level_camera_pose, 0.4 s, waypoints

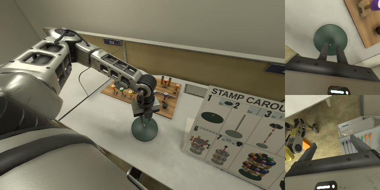R 496 194 -365, 0 100 0, 85 0 -52, 110. L 13 410 247, 1 100 -1, 97 0 26, 26. Base. Head 31 45. Camera 476, 0 70 71, 100 0 0
R624549159500600500585500448110 L503603312501600499597500526026 B500500500 E500500

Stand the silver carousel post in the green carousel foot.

L508601319500600496600500497029 E499500
